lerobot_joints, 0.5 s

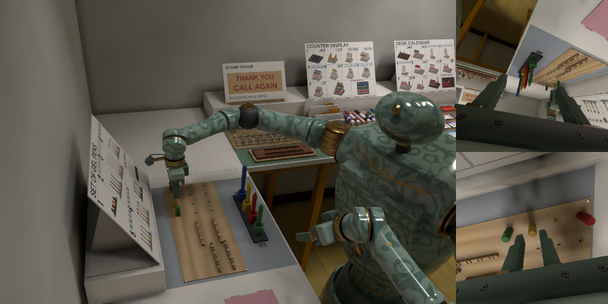R joints 108 58 -101 66 -116 101 -10, 583 -482 64, 0 0 -100, -24 -97 0, 25. L joints 90 38 -65 130 115 -76 21, 385 -7 197, -2 -71 -71, 100 -2 0, 80. Torso joints 220. Base. Camera 990 510 901, -45 -72 -53, -87 50 5
{"right_j1.pos": 107.6, "right_j2.pos": 57.9, "right_j3.pos": -101.1, "right_j4.pos": 65.8, "right_j5.pos": -116.0, "right_j6.pos": 100.8, "right_j7.pos": -9.6, "right_grip.pos": 23, "left_j1.pos": 90.4, "left_j2.pos": 37.6, "left_j3.pos": -64.7, "left_j4.pos": 130.2, "left_j5.pos": 114.9, "left_j6.pos": -76.4, "left_j7.pos": 21.2, "left_grip.pos": 73, "t1.pos": 219.7, "forward.pos": 0.0, "left.pos": 0.0, "turn_left.pos": 0.0}

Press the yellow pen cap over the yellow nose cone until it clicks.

{"right_j1.pos": 103.0, "right_j2.pos": 57.9, "right_j3.pos": -100.0, "right_j4.pos": 65.7, "right_j5.pos": -115.1, "right_j6.pos": 95.6, "right_j7.pos": -6.7, "right_grip.pos": 23, "left_j1.pos": 90.4, "left_j2.pos": 37.6, "left_j3.pos": -64.7, "left_j4.pos": 130.3, "left_j5.pos": 114.9, "left_j6.pos": -76.4, "left_j7.pos": 21.2, "left_grip.pos": 73, "t1.pos": 219.7, "forward.pos": 0.0, "left.pos": 0.0, "turn_left.pos": 0.0}
